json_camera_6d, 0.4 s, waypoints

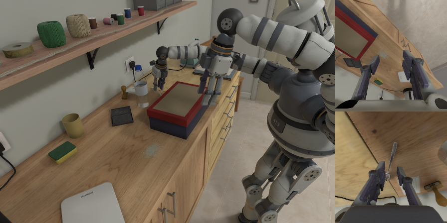R -58 -148 1287, -14 68 72, -75 41 -53, 28. L 123 -56 708, -19 78 59, 25 62 -74, 55. Camera 652, -5 -82 -57
{"right": {"position": [-0.058, -0.148, 1.287], "rotation": [0.651, 0.611, -0.450, -0.746, 0.407, -0.527], "gripper": 0.028}, "left": {"position": [0.123, -0.056, 0.708], "rotation": [0.951, -0.008, 0.309, 0.246, 0.622, -0.744], "gripper": 0.055}}

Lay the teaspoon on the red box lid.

{"right": {"position": [-0.058, -0.134, 1.307], "rotation": [0.566, 0.662, -0.492, -0.815, 0.359, -0.456], "gripper": 0.028}, "left": {"position": [0.123, -0.056, 0.708], "rotation": [0.952, -0.007, 0.307, 0.244, 0.621, -0.744], "gripper": 0.055}}
